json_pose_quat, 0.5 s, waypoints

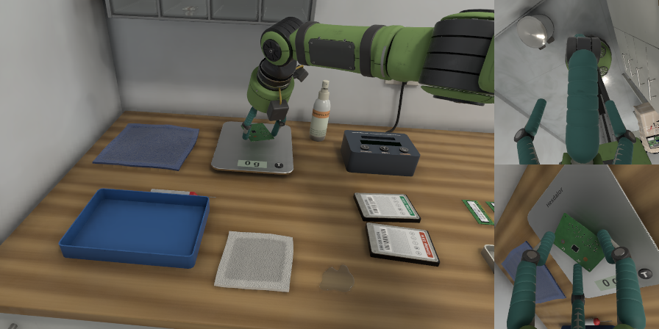R 364 -792 62, 17 -41 -89, -97 9 -23, 63. L 471 -74 291, 0 0 -100, 0 -100 0, 102. Camera 346 -107 401, 5 -84 -54, -100 -8 3
{"right": {"position": [0.364, -0.792, 0.062], "rotation": [0.073, 0.637, -0.736, 0.219], "gripper": 0.063}, "left": {"position": [0.471, -0.074, 0.291], "rotation": [0.000, 1.000, 0.000, 0.000], "gripper": 0.102}}

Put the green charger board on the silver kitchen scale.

{"right": {"position": [0.366, -0.796, 0.040], "rotation": [0.073, 0.644, -0.729, 0.223], "gripper": 0.054}, "left": {"position": [0.471, -0.073, 0.291]}}
